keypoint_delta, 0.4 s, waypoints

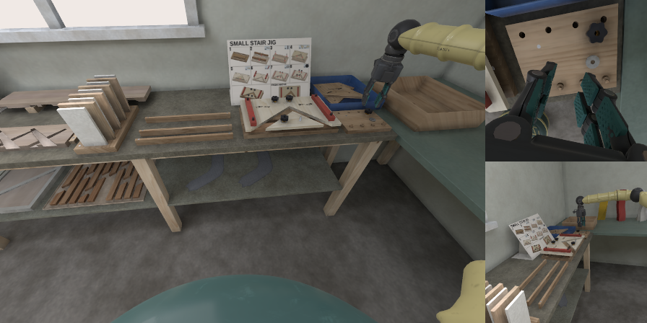R 537 386 749, 0 100 0, 94 -1 -34, 37. Base. Head -2 45. Camera 494, 0 71 71, 100 0 0

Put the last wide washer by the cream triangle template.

R551529508502499490499499514 B500500500
